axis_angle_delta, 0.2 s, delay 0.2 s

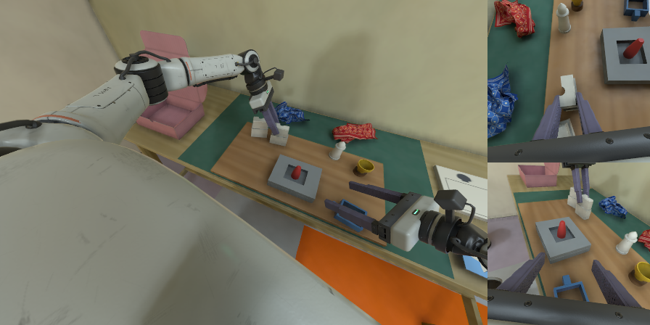R 469 -50 90, 28 76 -58, 94 -35 0, 97. L 618 250 81, 16 -46 -87, -95 -33 0, 30. Base. Camera 130 45 510, 49 37 -79, 60 -80 0

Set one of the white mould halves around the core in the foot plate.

right position: 0.0 0.0 0.0
left position: 0.4 -0.6 5.2; rotation: 0.29 0.11 0.95 8.4; gripper: 2.4
base: 0.0 0.0 0.0
